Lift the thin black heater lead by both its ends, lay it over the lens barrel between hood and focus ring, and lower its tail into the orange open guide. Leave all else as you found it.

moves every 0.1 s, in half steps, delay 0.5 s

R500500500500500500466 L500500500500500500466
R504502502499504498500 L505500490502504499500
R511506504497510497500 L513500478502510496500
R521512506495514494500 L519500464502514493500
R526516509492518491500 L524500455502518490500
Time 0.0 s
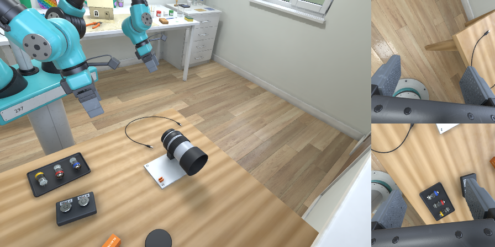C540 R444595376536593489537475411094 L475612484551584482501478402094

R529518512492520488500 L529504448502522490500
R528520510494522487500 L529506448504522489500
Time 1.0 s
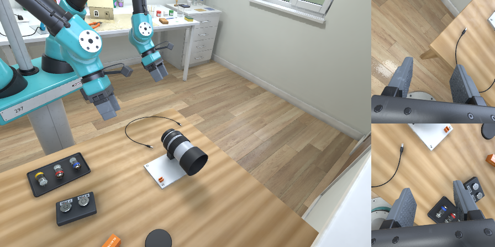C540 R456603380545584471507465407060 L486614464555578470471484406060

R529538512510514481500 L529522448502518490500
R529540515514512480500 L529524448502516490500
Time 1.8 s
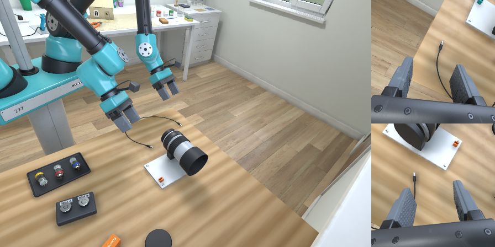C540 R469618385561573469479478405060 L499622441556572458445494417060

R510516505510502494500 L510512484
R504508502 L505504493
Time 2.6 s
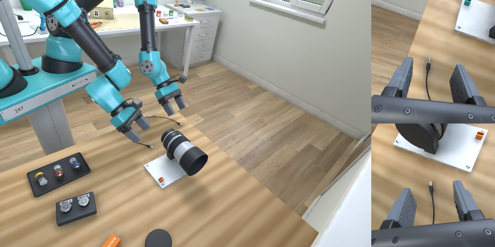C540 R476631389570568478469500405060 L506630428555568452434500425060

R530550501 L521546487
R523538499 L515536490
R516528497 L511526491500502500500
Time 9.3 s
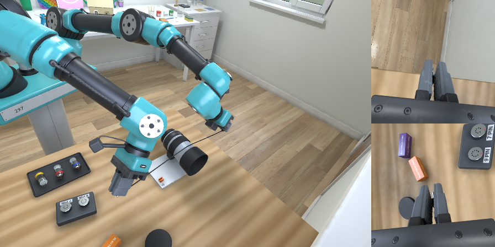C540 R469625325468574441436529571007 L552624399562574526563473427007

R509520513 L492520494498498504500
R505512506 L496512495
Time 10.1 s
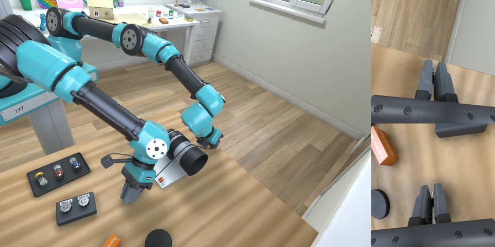C540 R473644333471579446440529575007 L546642395554581524569474432007

L501500502500500500540
L500500500500500500540
L500500500500500500534
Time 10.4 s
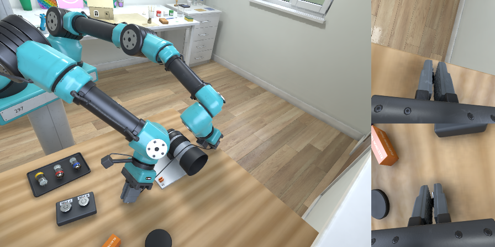C540 R473644333471579446440529575007 L546643395554581524569474432007

hold
hold
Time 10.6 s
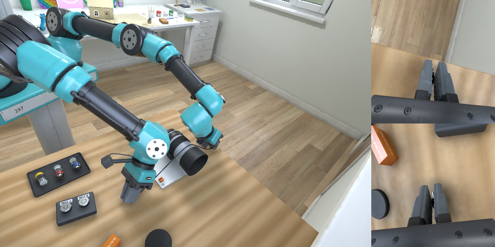C540 R473644333471579446440529575013 L546642395554581524569474432013

hold
R497504503500498500500 L497504503
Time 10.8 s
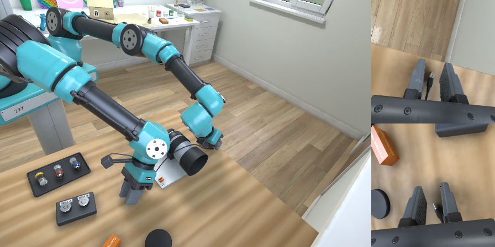C540 R474643332471579446440529575030 L546643395554581524569474432031

R497494505497490500500 L493490501
R498480507493478501500 L489474502500500500500
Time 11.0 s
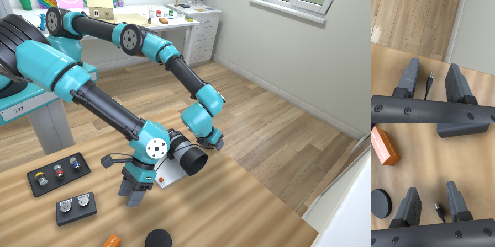C540 R474643332471579446441529575044 L546642395554581523569474432048

R504466505486462499500 L482452507
R505462506483444499500 L475440514
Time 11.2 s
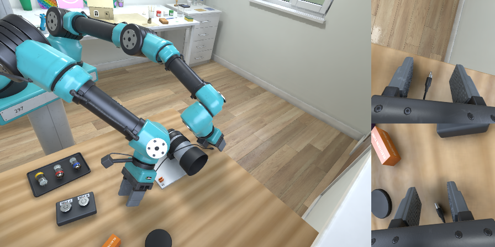C540 R474643332471579446441529575044 L546642395554581523569473432059

R509460513482428500500 L469430525
R511462519482416500500 L465428536
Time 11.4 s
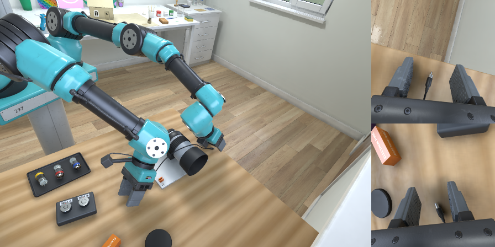C540 R474643332472579446440530574045 L546642395554581524569474432060

R514466522483412502500 L466428546
R515468524486412502500 L464434550
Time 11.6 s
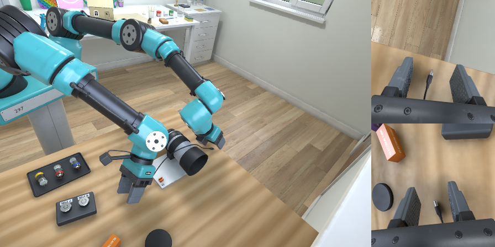C540 R474640333478577440432532566045 L544638396554581523569473432060

R515474527487410503500 L469448546
R517478528490410506500 L476462537
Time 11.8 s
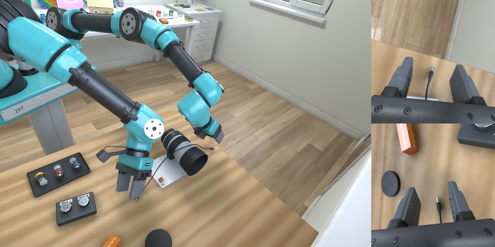C540 R474636334494573432419536546045 L541631397555580523568473432060

R519482528489410509500 L487480522
R519484528488410511500
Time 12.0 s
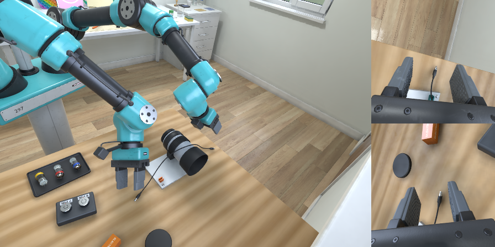C540 R476632336517568428409538515045 L537623402555580523568473432060

R519490528485414513500
R519492528485416516500
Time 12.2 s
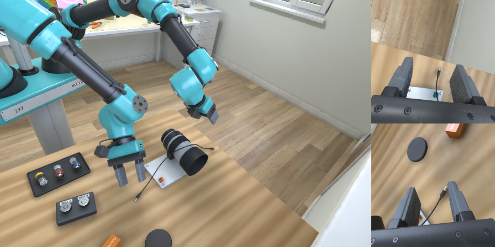C540 R477629339539565435409537482045 L533616407555580523568473432060

R521496527480416520500 L500500500
R518500524477418523500
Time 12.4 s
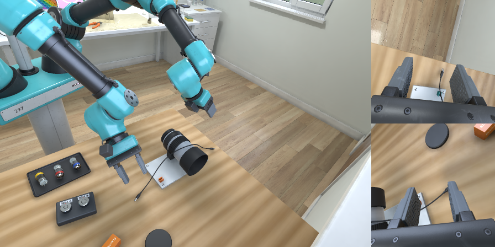C540 R479627342558564449420533451045 L531613411555580523568473432060

R514502519479436521500
R511502512482454519500
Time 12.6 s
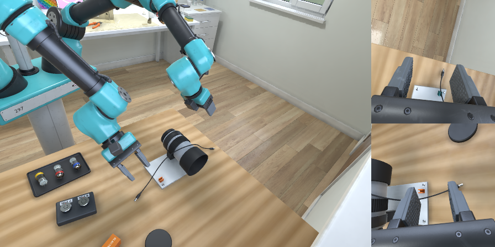C540 R481625345569565467439527425045 L531613411554581523569473432060

R509502511483464514500
R509504508483466514500
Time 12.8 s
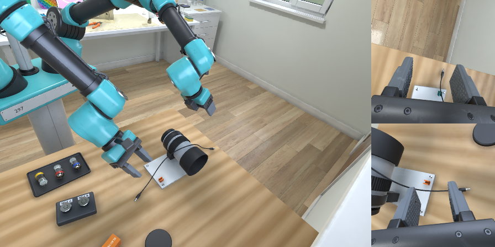C540 R483625349572568486464519408045 L531613411554581523569474432060

R509506508480460517500
R508508509474454522500
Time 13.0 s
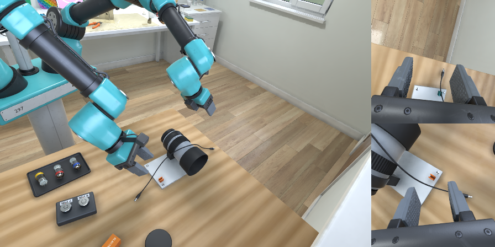C540 R485625351568573500491508401045 L531613411554581524569474432060

R507510508473454524500
R505510506476464521500
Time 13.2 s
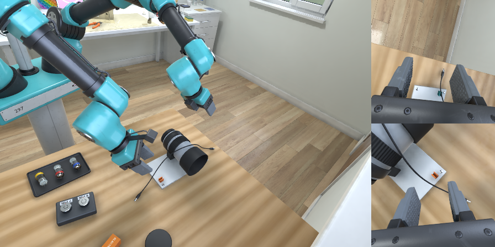C540 R486625352562578506507502400045 L531613411554581524569474432060

R504506502483478514500
hold
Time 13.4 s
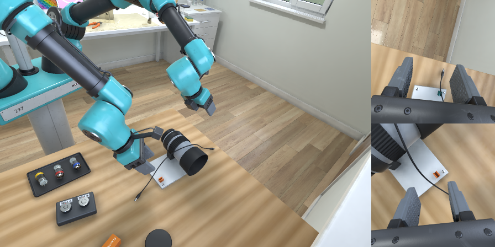C540 R487626353557582509520496402045 L531613411554581524569474432060

hold
hold
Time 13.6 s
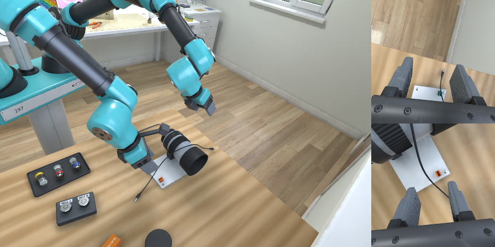C540 R488627354548587509538489408045 L531613411554581524569474432060

R515528505500500500485
R529554509498498501500
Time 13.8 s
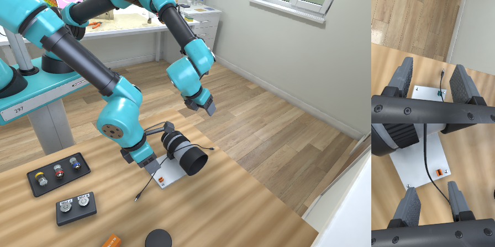C540 R488628355540591507550485415045 L531613411554581524569474432060

R529558509
R522542507
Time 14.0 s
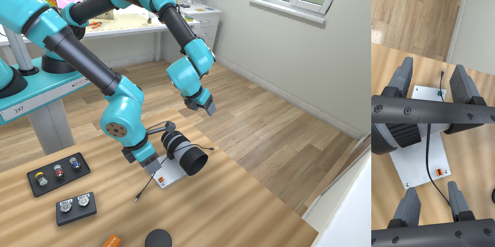C540 R488628355539592507552484416045 L531613411554581524569474432060

R513522502 L500500500
R506508500
